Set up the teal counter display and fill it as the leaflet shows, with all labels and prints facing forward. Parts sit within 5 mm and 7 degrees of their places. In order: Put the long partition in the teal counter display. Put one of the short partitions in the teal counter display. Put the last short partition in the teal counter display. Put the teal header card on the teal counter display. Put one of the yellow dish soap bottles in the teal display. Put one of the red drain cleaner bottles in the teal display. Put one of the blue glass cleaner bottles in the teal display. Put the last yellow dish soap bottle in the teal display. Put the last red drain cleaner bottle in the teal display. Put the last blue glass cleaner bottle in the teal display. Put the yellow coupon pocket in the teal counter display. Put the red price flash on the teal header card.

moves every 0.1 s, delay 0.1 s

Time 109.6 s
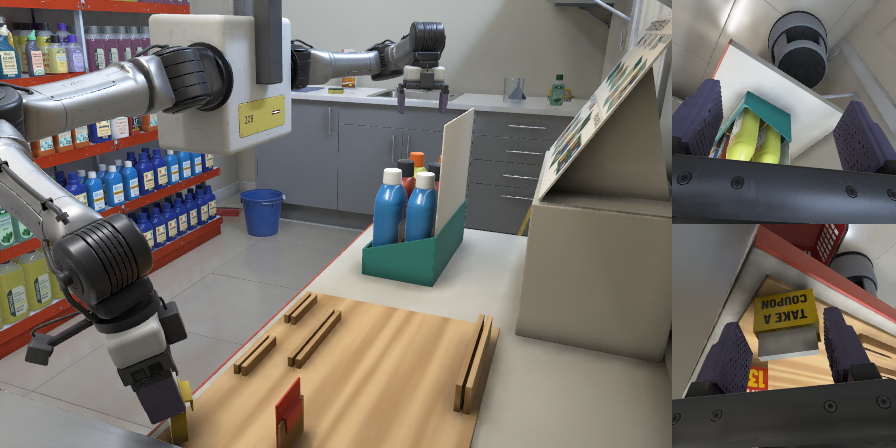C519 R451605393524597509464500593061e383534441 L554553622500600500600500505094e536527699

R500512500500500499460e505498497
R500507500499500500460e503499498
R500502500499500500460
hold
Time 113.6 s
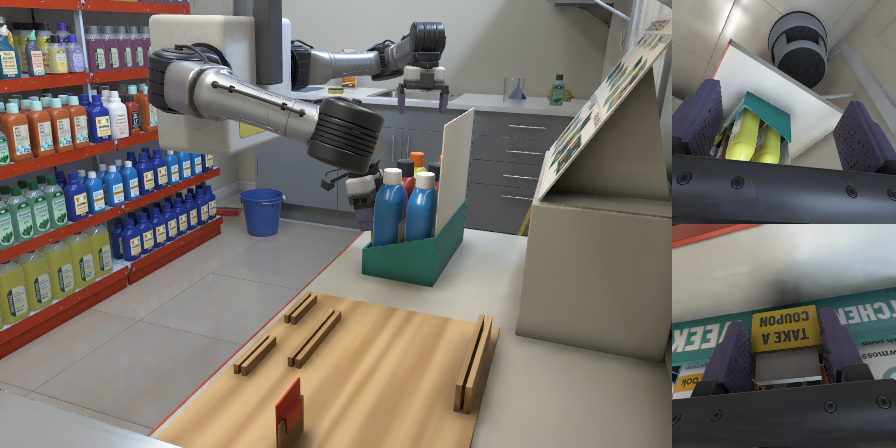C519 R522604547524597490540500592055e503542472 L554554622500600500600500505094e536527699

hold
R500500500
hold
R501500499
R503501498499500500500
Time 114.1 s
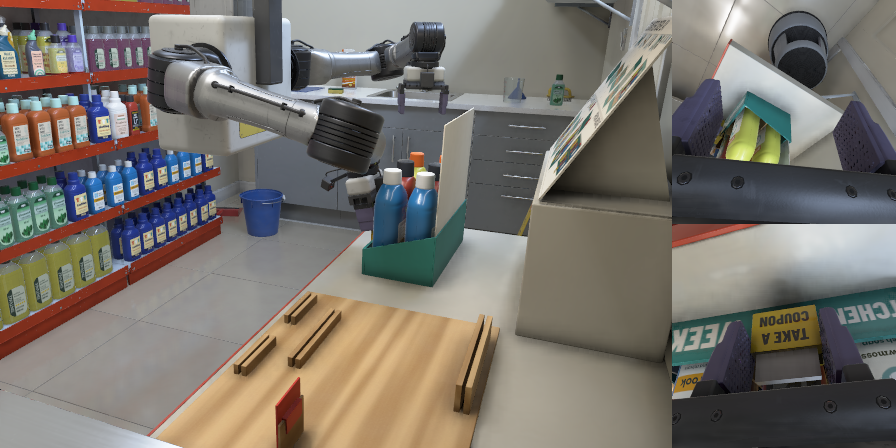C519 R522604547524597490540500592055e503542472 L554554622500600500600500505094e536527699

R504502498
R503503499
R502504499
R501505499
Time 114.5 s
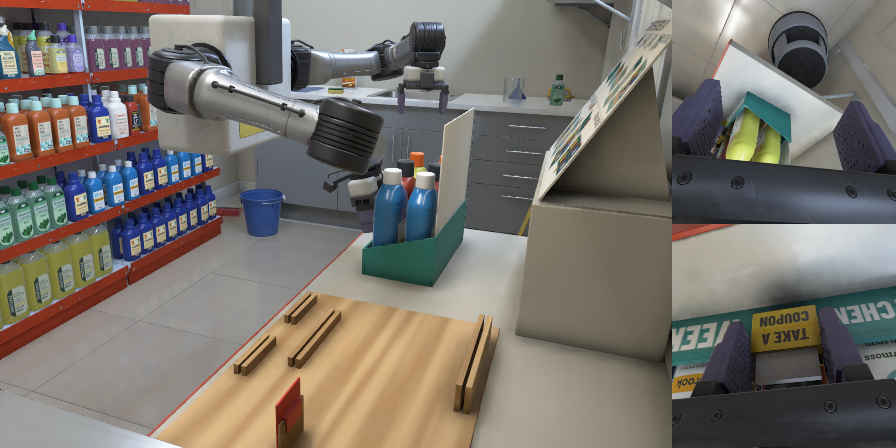C519 R523605546524597489540501592055e503542472 L554554622500600500600500505094e536527699

R501506499
R501506500
R501505500
R501505500
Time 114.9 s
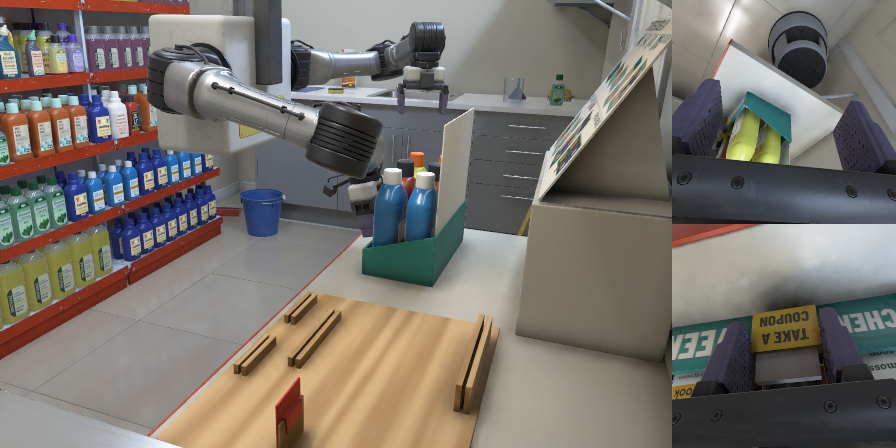C519 R523608546524597489540501592055e503544472 L554554622500600500600500505094e536527699

R501506500e501500502
R500506500
R500500500
hold
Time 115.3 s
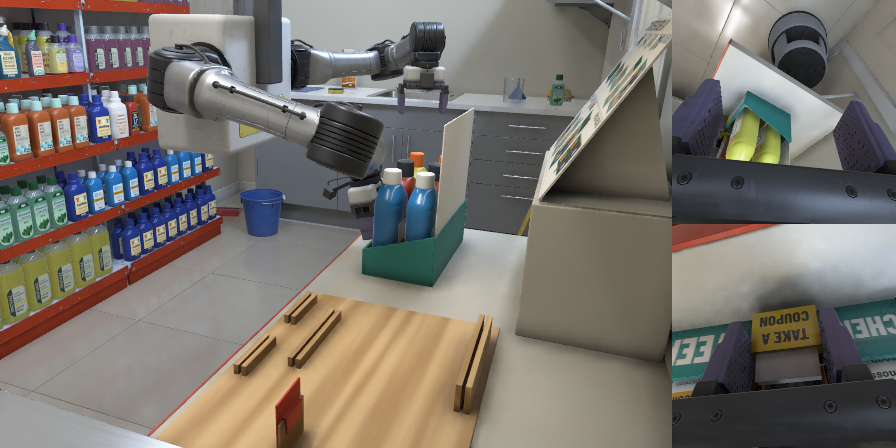C519 R523609546524596489540501592055e503544473 L554554622500600500600500505094e536527699

hold
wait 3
R501500499500500500521
hold
hold
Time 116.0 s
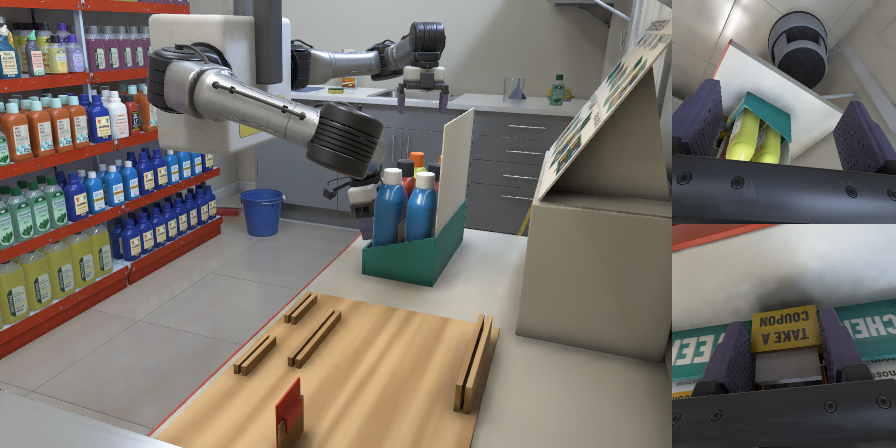C519 R523609546524596489540501592058e503544473 L554554622500600500600500505094e536527699

hold
hold
hold
R499499500
R493493503
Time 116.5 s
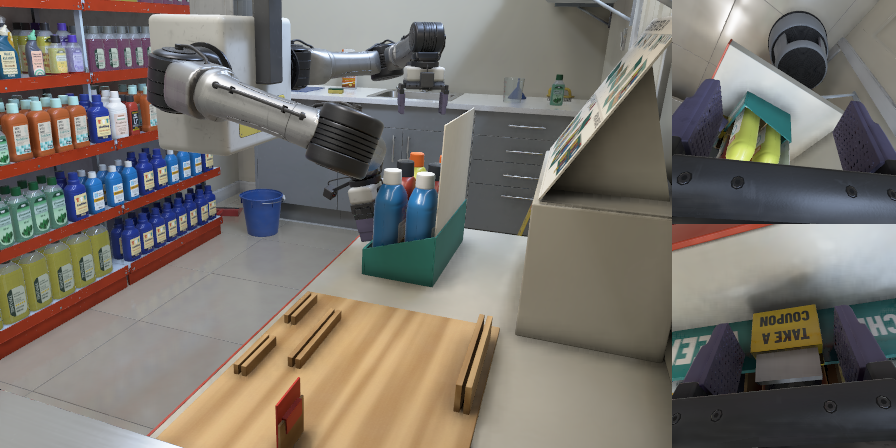C519 R523609546524596489540501592076e503544473 L554554622500600500600500505094e536527699

R487484505500501500460
R484473500500502501460
R485463491500504501460
R490455480500506501500
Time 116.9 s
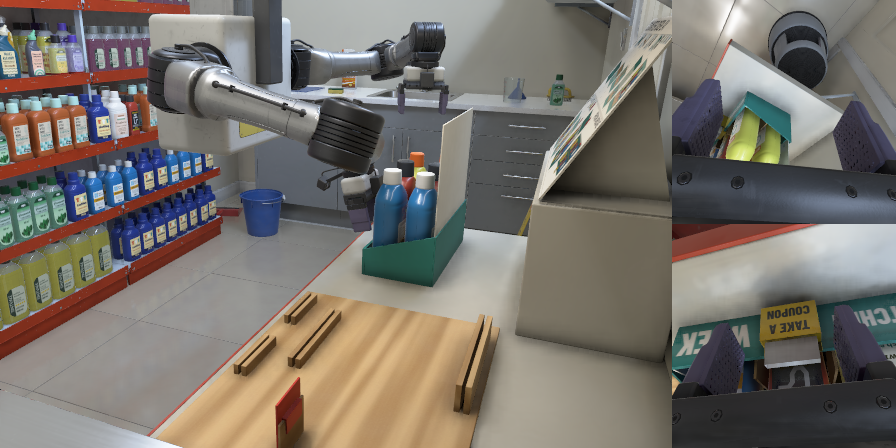C519 R517600547523597489542501591071e502539471 L554554622500600500600500505094e536527699

R493452473500507502464
R494450470501508502500
R495451468501509501500e474465471
R496454464501510501500e469467471
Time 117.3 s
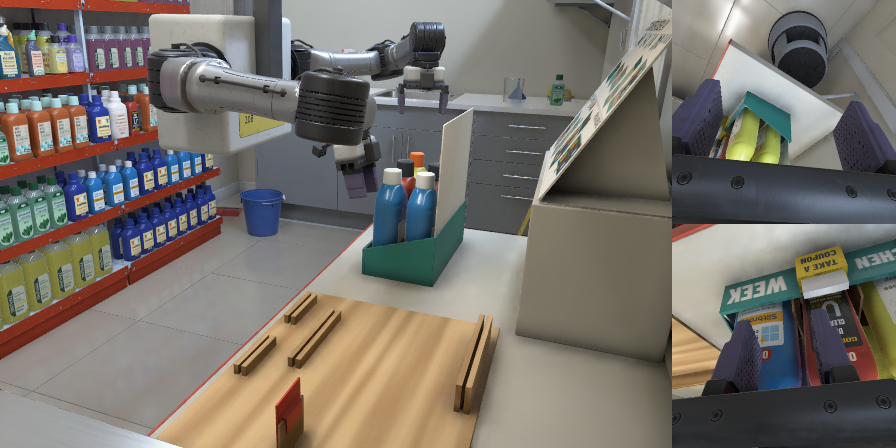C519 R514579535520597487552500586035e493525459 L554554622500600500600500505094e536527699

R496458460501511502500e463472469
R496468453501512502500
R496481447501514502500
R494494443501515502500
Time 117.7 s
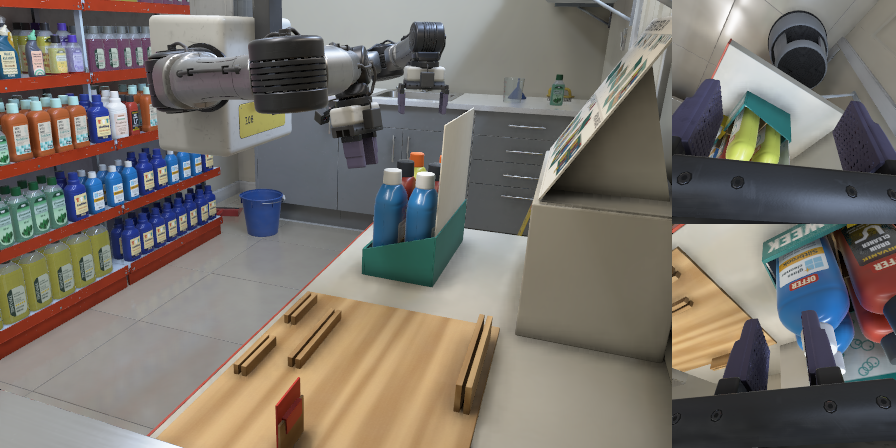C519 R513563517516598486565500576030e475517444 L554554622500600500600500505094e536527699

R491504443502516502500
R490510443502516502500
R489513444502515502500e445508481
R488514445502515501500
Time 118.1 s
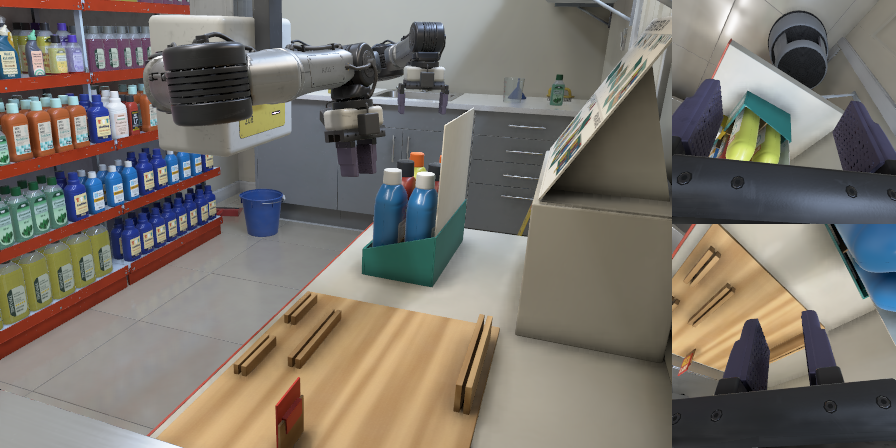C519 R509565492510599486581500558030e450521434 L554554622500600500600500505094e536527699

R488513445502515501500
R488513445502515501500
R488513445502515501500
R488514445502515501500
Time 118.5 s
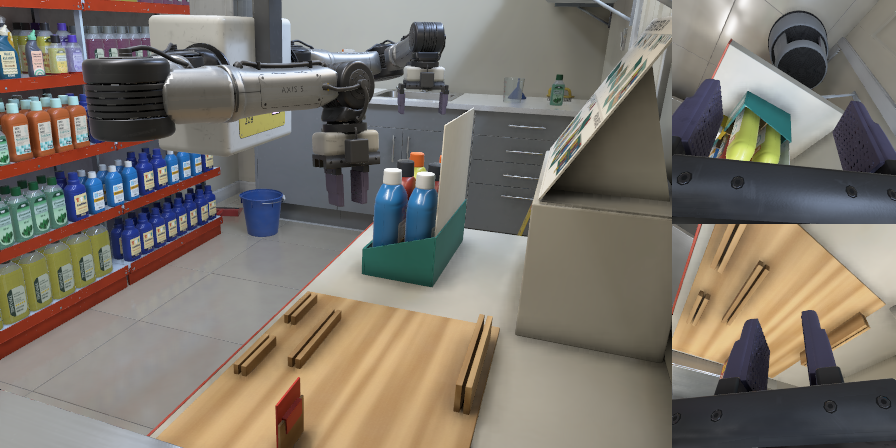C519 R503571468505599488592500539030e429525430 L554554622500600500600500505094e536527699

R488514444502516501500
R489513445502516500500
R489513445502515500500
R488513445502515500500
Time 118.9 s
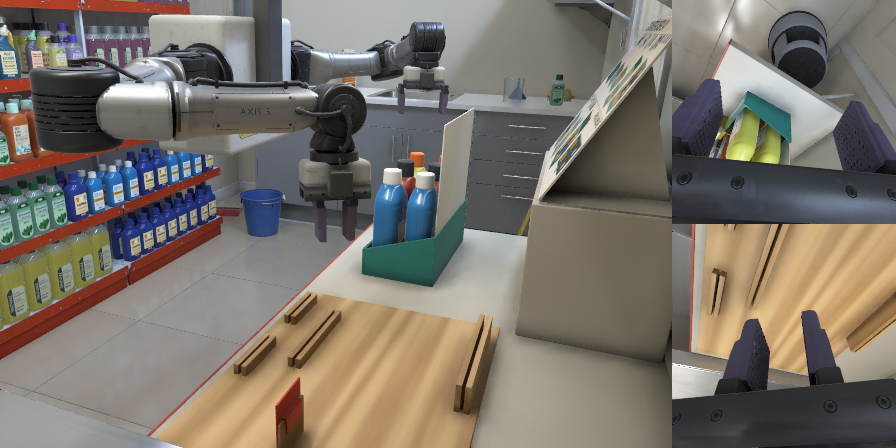C519 R498577444502600492599500516030e417528431 L554554622500600500600500505094e536527699

R488513445502515500500
R489514445502515500500e491500500
R490514445502515499500e496499500
R490513445501515499500
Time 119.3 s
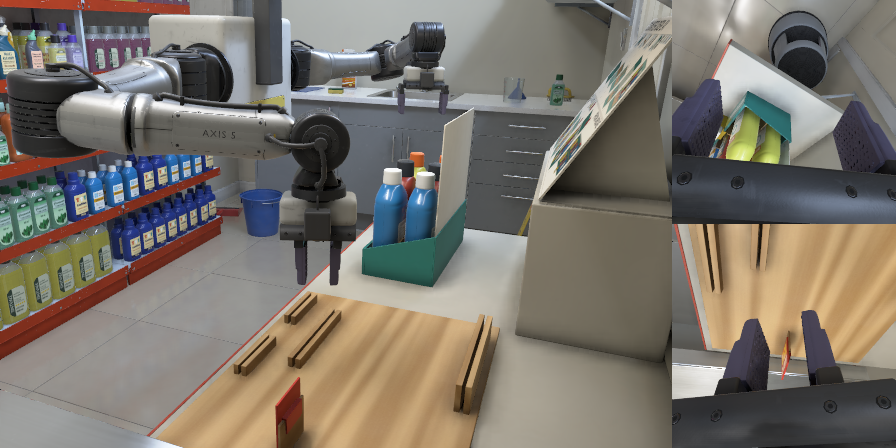C519 R493583420500600495600500493030e412528431 L554554622500600500600500505094e536527699

R489513445502515499500
R490513448502515499500
R492512451501514499500
R494509462501510499500
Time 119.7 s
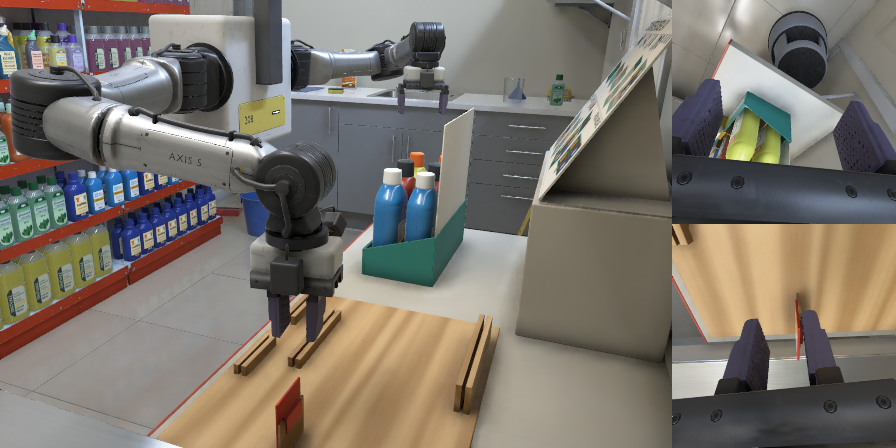C519 R488589396500600499596499471030e415530431 L554554622500600500600500505094e536527699

R497506475501507499500
R499503488
R501501497
hold
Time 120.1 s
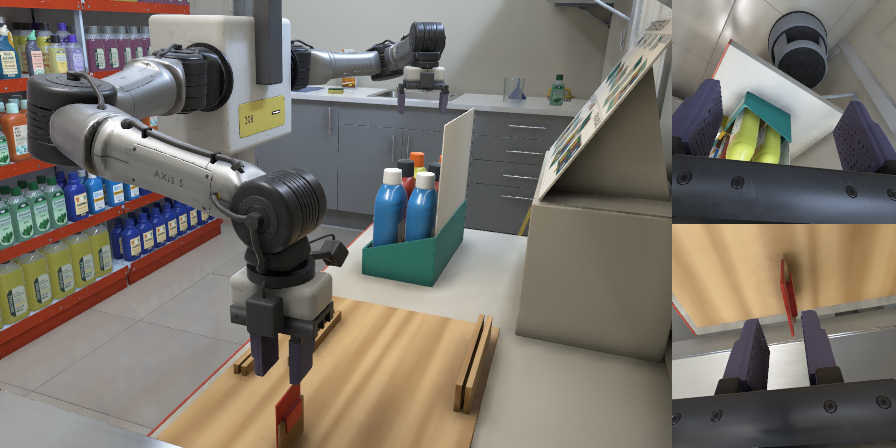C519 R486591387501600500593499463030e418531431 L554554622500600500600500505094e536527699

R501500500
R501500500
R502506500
R503512500
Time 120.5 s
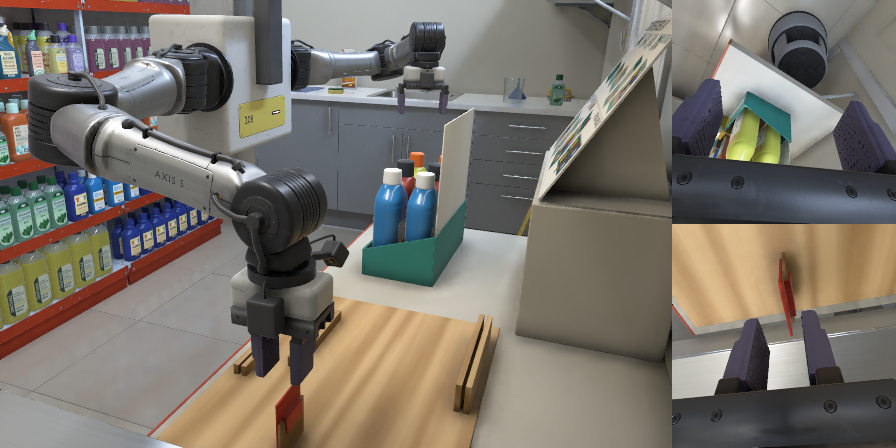C519 R487592386501600500593499463030e419531430 L554554622500600500600500505094e536527699

R503517501
R502519500
R500517500e504501500
R500514500499500500470
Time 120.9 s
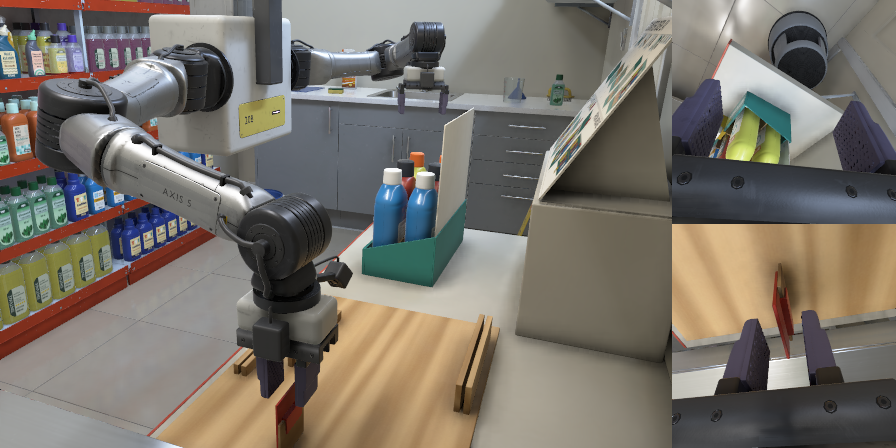C519 R487600387501600500593499463030e421533430 L554554622500600500600500505094e536527699

R501508500
hold
hold
hold
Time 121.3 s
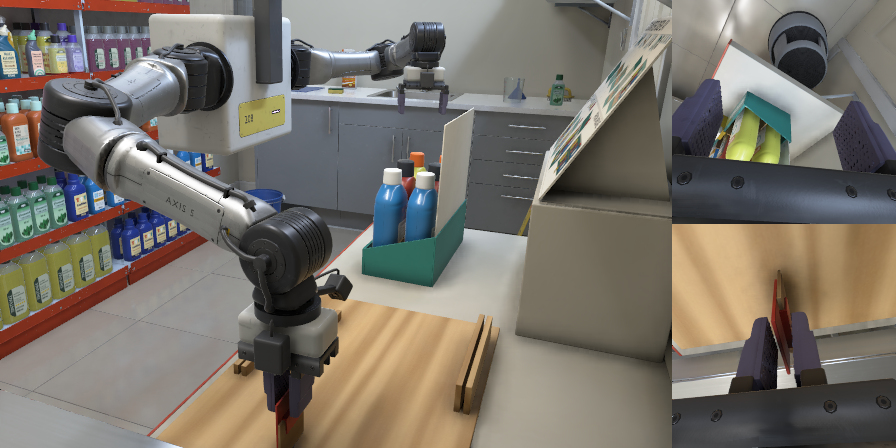C519 R488602387501600499593499463007e421533430 L554554622500600500600500505094e536527699

hold
R500499500
R500491500
R500482500
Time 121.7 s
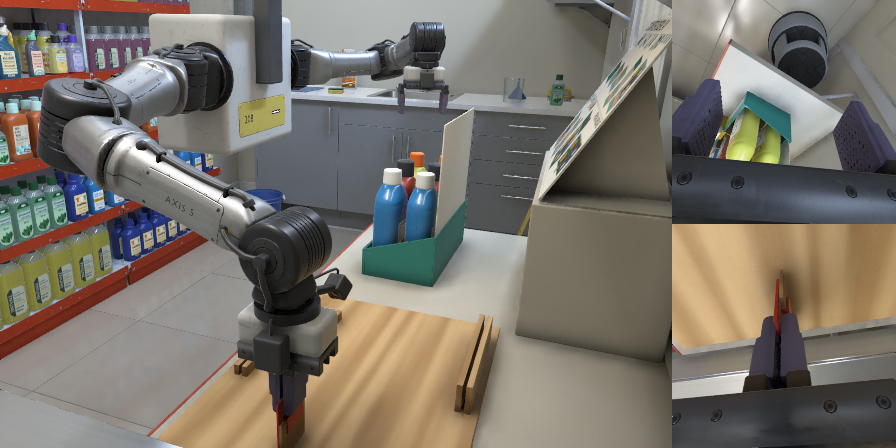C519 R488600387501600499593499463002e421532430 L554554622500600500600500505094e536527699

R501476502
R503475506
R509476520
R516478536
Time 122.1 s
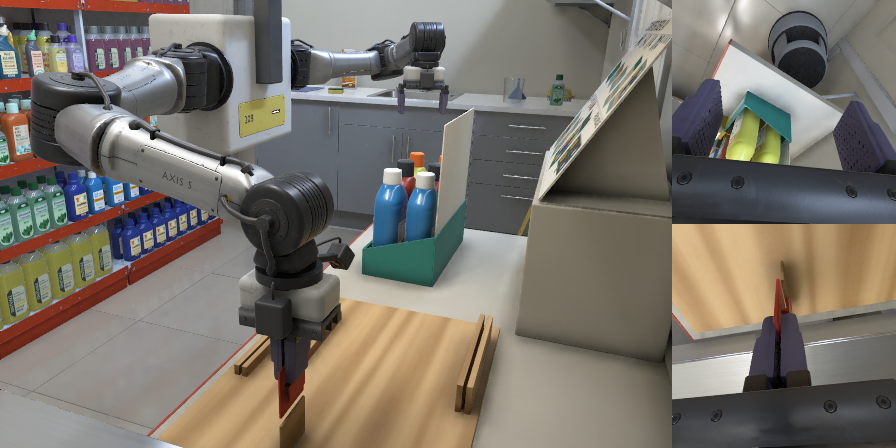C519 R488591389501600499593498463002e419530430 L554554622500600500600500505094e536527699

R521478547
R523477551
R524476551
R524477552501501501500e513492499 Le501500500
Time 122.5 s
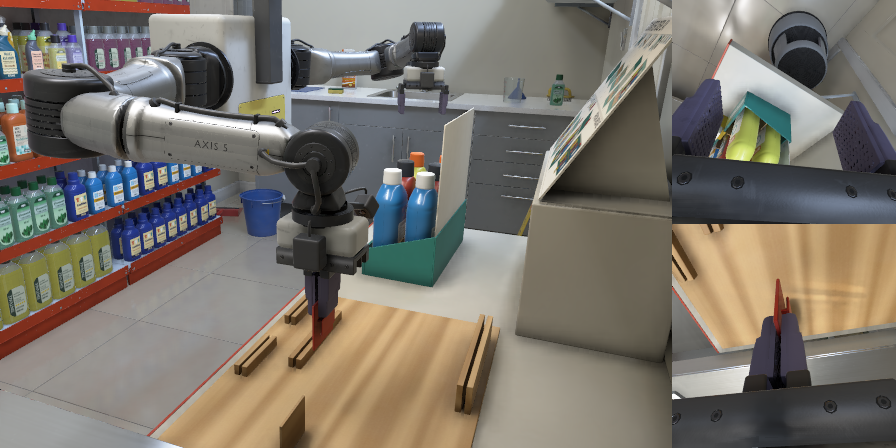C519 R499580412501600498593498463002e419528430 L554554622500600500600500505094e536527699

R524477552e517491499 Le501500500
R524476551e520492500
R524477552501500500500e523493500
R524476552
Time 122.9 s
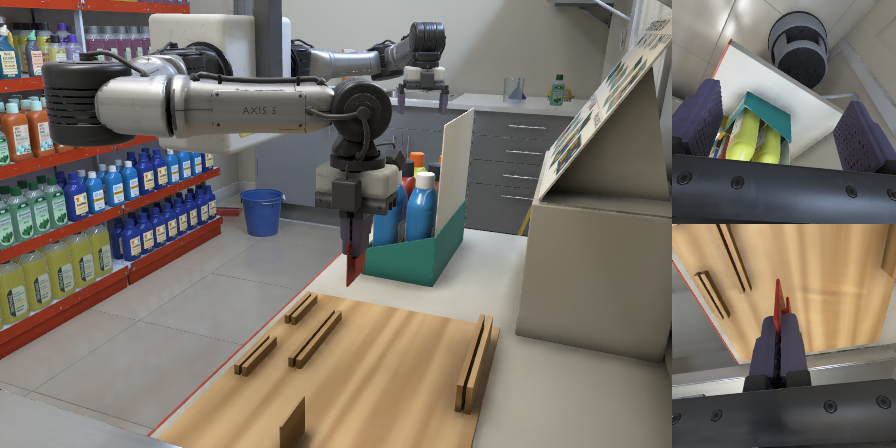C519 R509570434501600499592499462002e427525430 L554554622500600500600500505094e536527699

R524476552
R524476552
R523477552501501500500
R524476552e539486508
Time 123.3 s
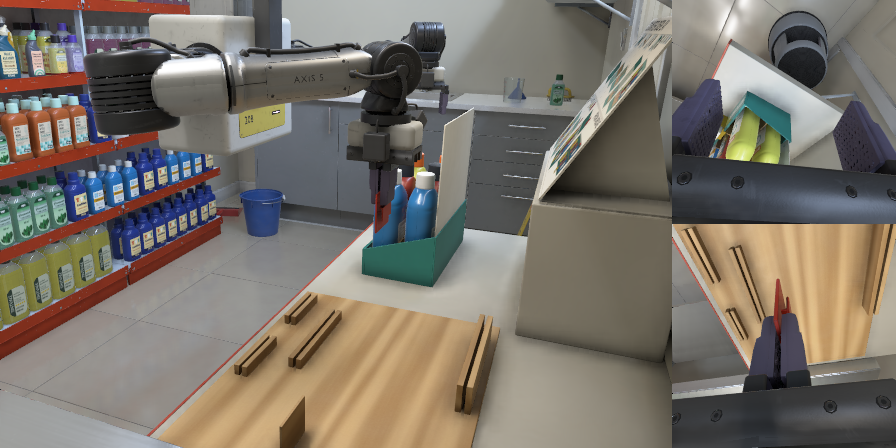C519 R519559457501600499592499461002e441521432 L554554622500600500600500505094e536527699

R524476551e541482511
R524476551
R523476551
R523477551
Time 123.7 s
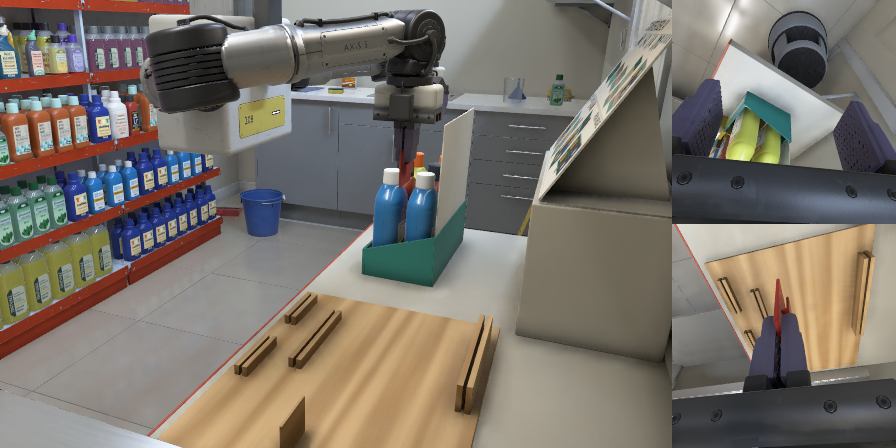C519 R529549479501600499592499461002e460514437 L554554622500600500600500505094e536527699

R523476552501501500500
R524476551
R525476547e541481530
R526476543500500500500e537481531
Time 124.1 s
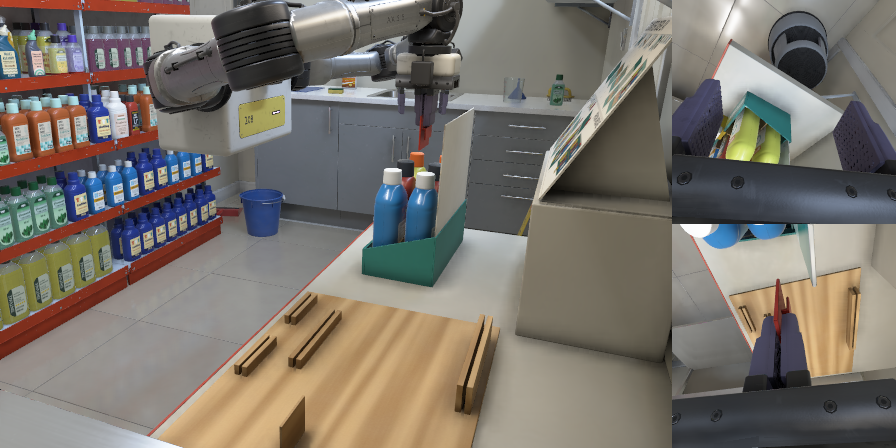C519 R540538501500600500592500460002e478507449 L554554622500600500600500505094e536527699

R523482533e529485527
R517489522
R509495510
R503499502
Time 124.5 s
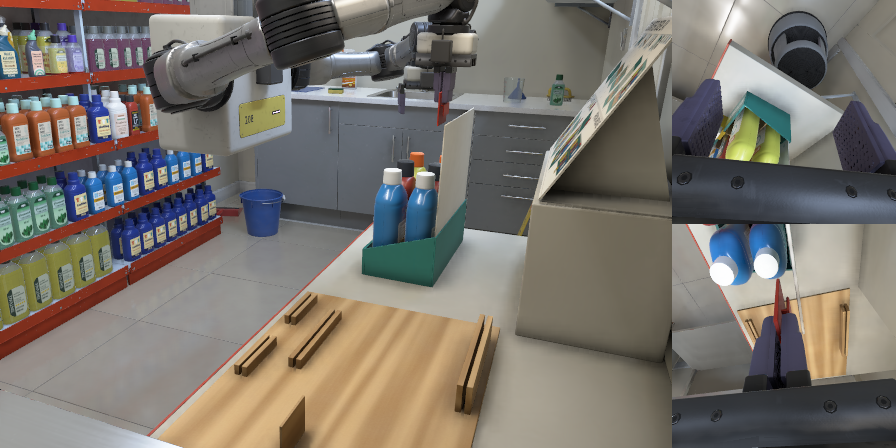C519 R547532511500600500592500460002e487502458 L554554622500600500600500505094e536527699

hold
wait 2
R500500500
R501500500
R503501499500500501500
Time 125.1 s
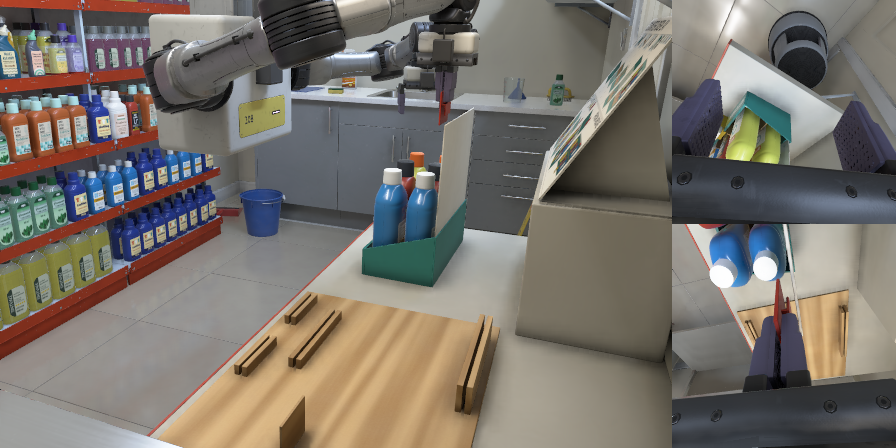C519 R548533511500600500592500460002e487502458 L554554622500600500600500505094e536527699

R504501499
R505502499
R504502499
R504502499501500500500
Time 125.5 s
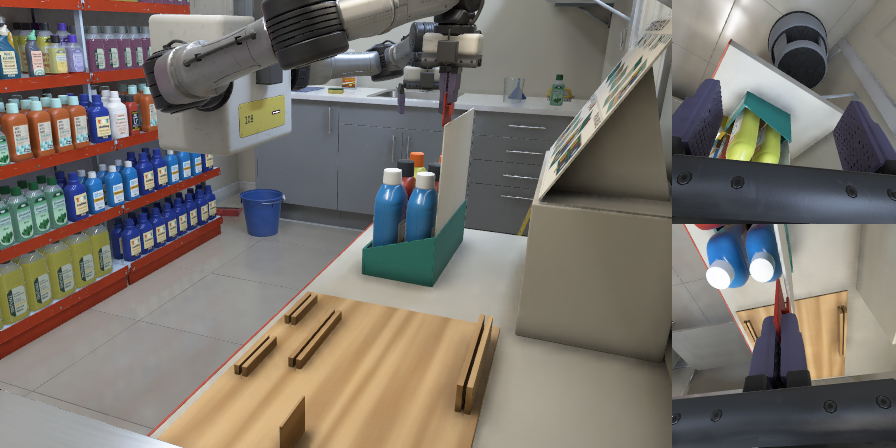C519 R549533511499600500592501460002e489503458 L554554622500600500600500505094e536527699

R503503499
R502505499
R500505500
R500505500
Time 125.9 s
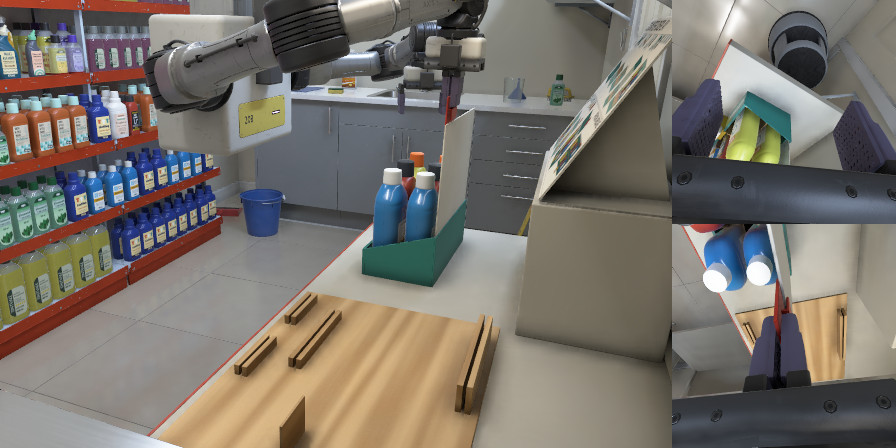C519 R550535510499600501592501460002e489504458 L554554622500600500600500505094e536527699

R500505500
R500505500
R500505500
R499505500
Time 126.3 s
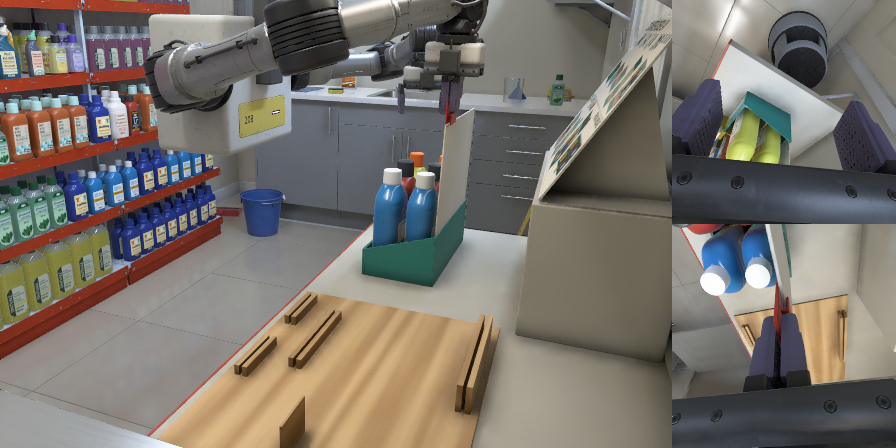C519 R550537510500600501592501460002e489505458 L554554622500600500600500505094e536527699

R498505500
R498505501
R499505501
R499505501
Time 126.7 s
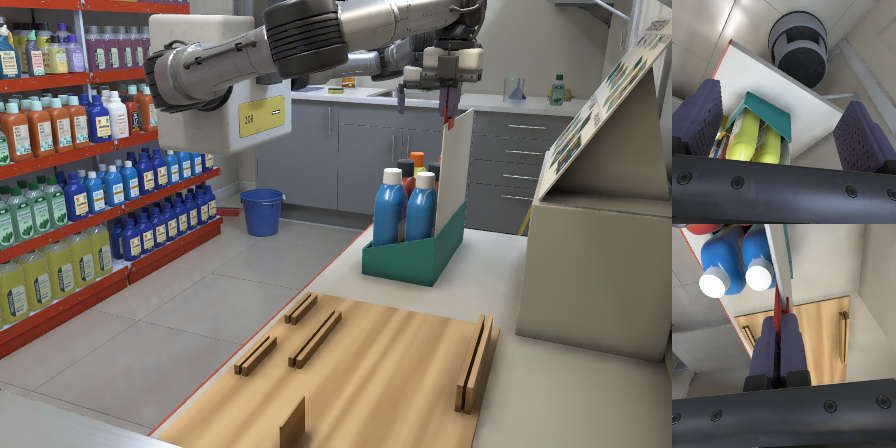C519 R549540511499600501592501460002e489506457 L554554622500600500600500505094e536527699

R500505500
R500505500
R500505500
R499500500
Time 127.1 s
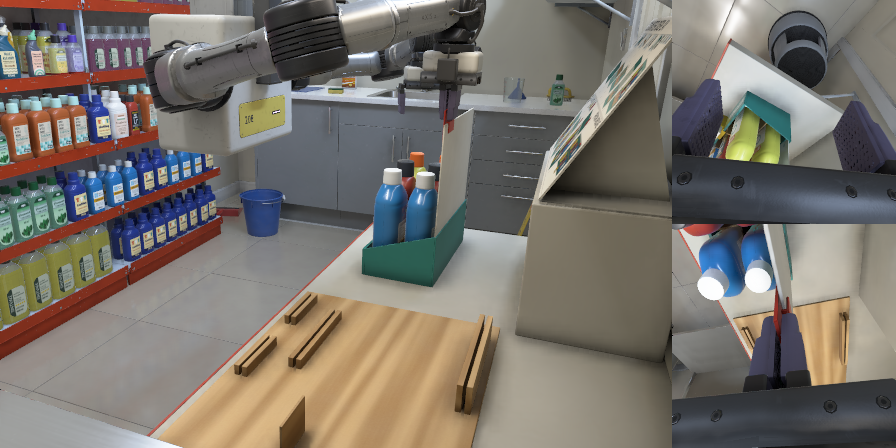C519 R550540511500600501592500460002e489507457 L554554622500600500600500505094e536527699

hold
hold
hold
hold
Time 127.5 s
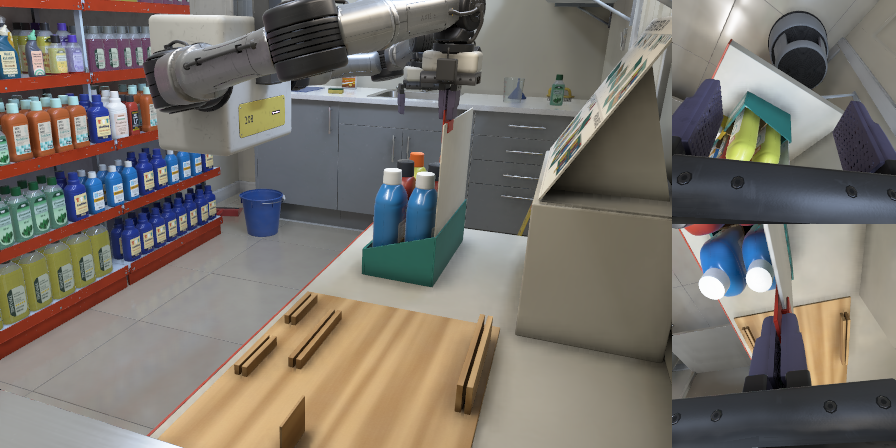C519 R549540511499600501592501460002e489507457 L554554622500600500600500505094e536527699

hold
R500500500500500500522
hold
hold
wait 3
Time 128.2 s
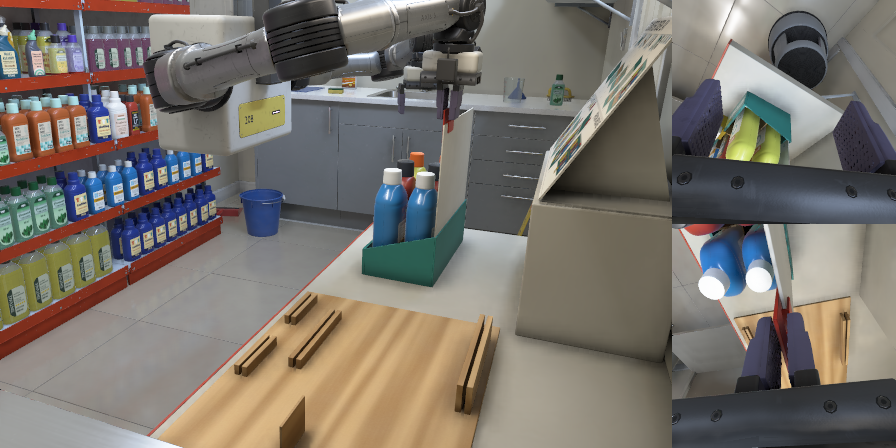C519 R549540511499600501592501460019e489507457 L554554622500600500600500505094e536527699

hold
hold
R500495500
R500483500
R496476495e494484500
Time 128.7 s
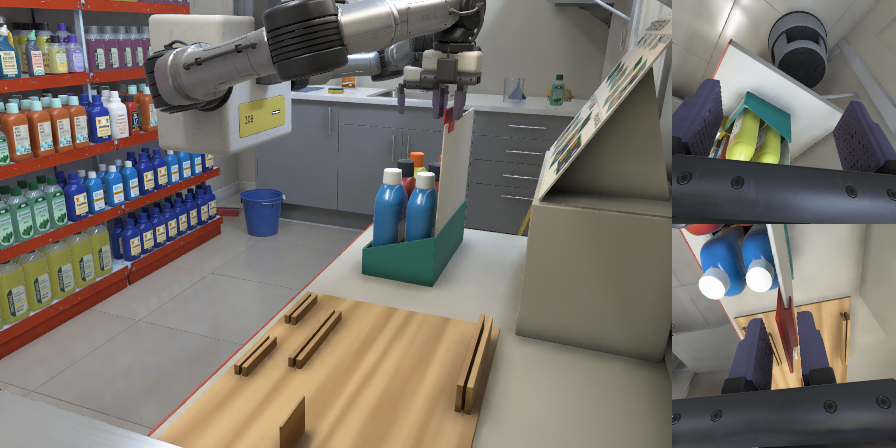C519 R549539511499600501592501460024e489505457 L554554622500600500600500505094e536527699

R486478483e481478491
R479485470e472487481
R477493461e468498476
R479499457500500501540
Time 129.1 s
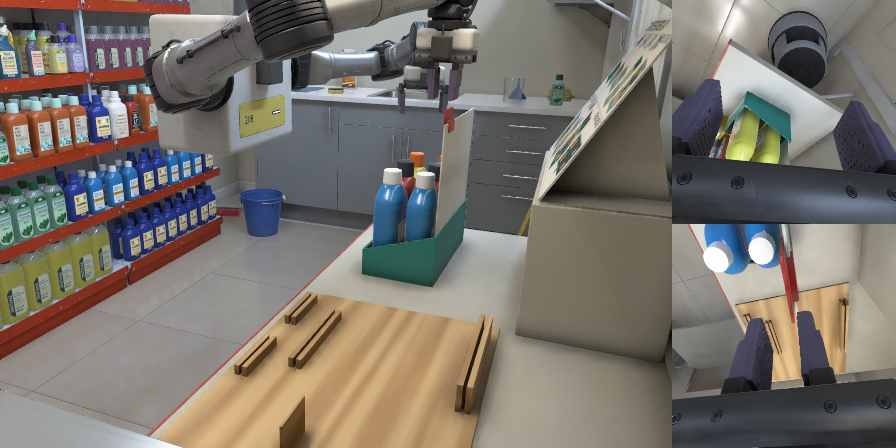C519 R543530502500600501592501460024e478500451 L554554622500600500600500505094e536527699

R481500454500500501540
R483500454500500500540
R486500453500500500540
R490500456499500500540
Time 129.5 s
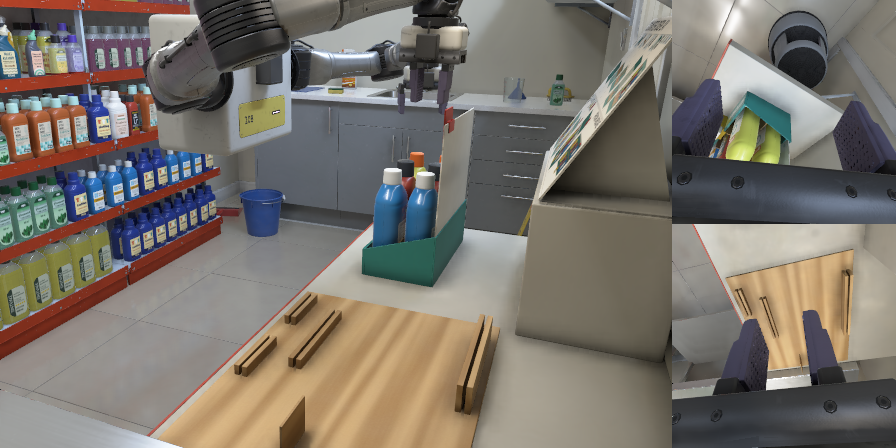C519 R535530482500600501592501460041e464504442 L554554622500600500600500505094e536527699

R494500466499500500540
R497500478500500500540
hold
R500501498
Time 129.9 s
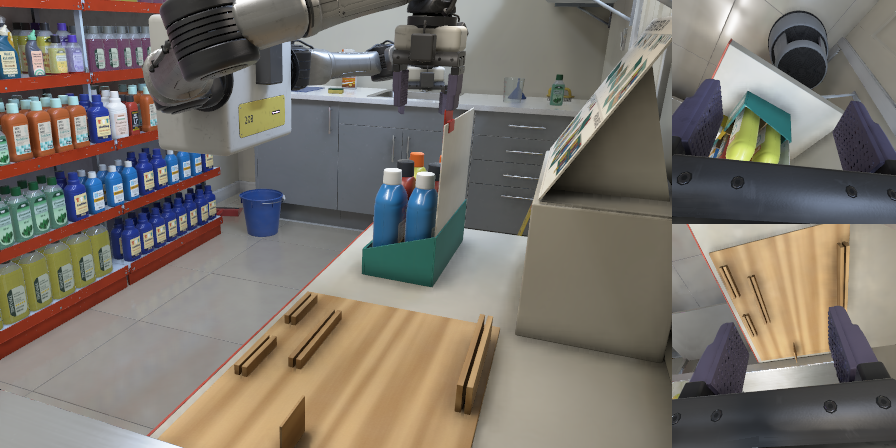C519 R533530469499600501592501460077e460505439 L554554622500600500600500505094e536527699

hold
hold
hold
hold
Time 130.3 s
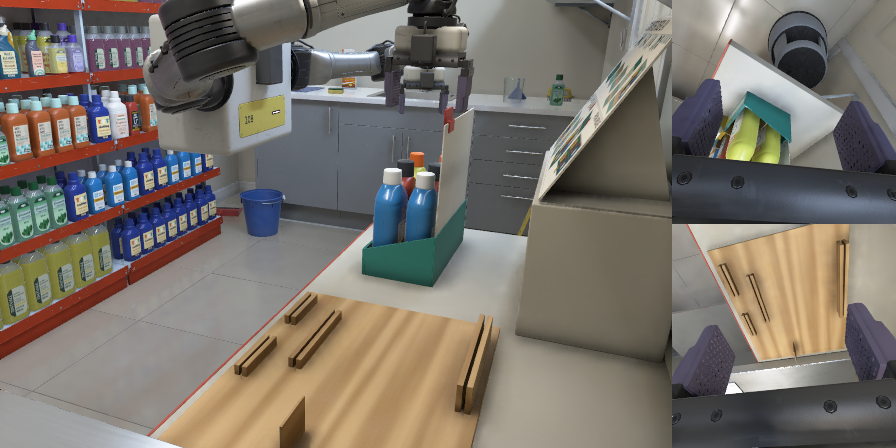C519 R533530469499600501592501460094e460506439 L554554622500600500600500505094e536527699

hold
hold
hold
hold
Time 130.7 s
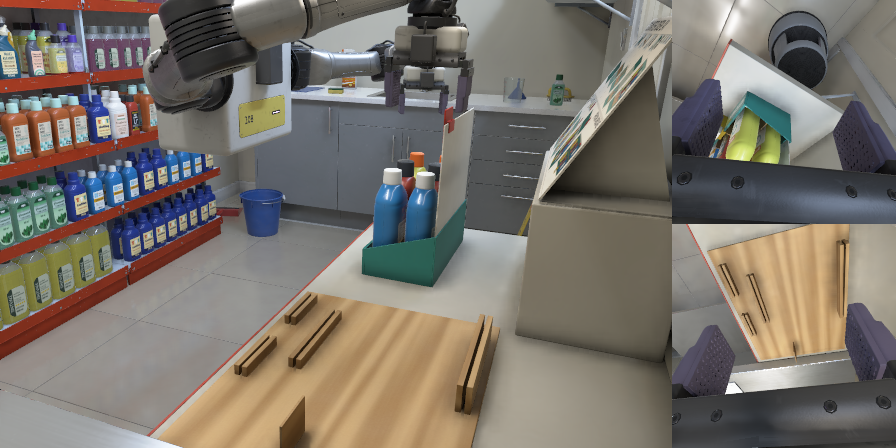C519 R533530469499600501592501460094e460506439 L554554622500600500600500505094e536527699

hold
hold
hold
hold
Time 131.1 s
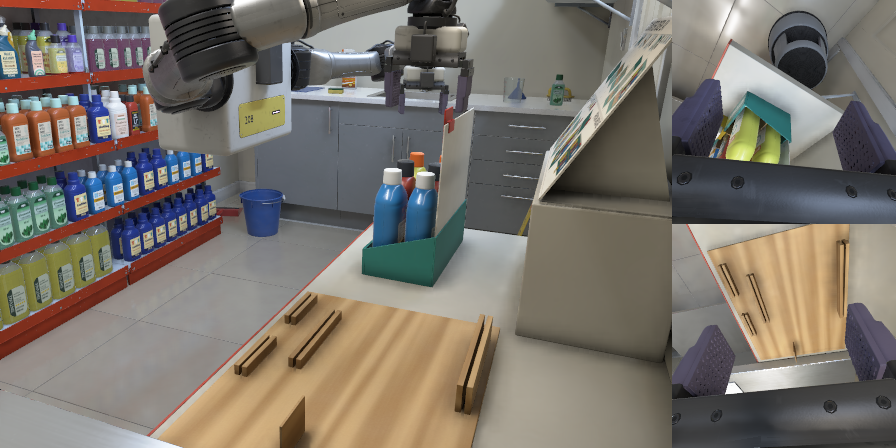C519 R533530469499600501592501460094e460505439 L554554622500600500600500505094e536527699

done
